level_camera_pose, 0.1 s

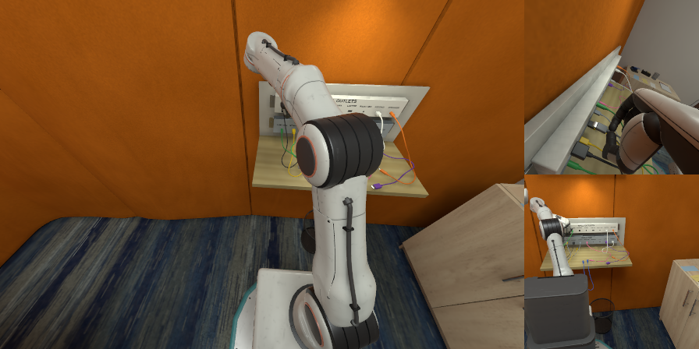R 146 383 654, 7 98 20, 99 -4 -14, 0, tips 25 54 154, 27 76 156, 9 62 94, -14 60 84, -30 58 76. Base. Camera 1418, 0 74 67, 100 0 0
R537596414507598520599496486000t500500500i500500500m500500500r500500500l500500500 B500500500

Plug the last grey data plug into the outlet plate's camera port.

R537596415506598521599496486000t500503499i500497499m500500499r499500498l500500499
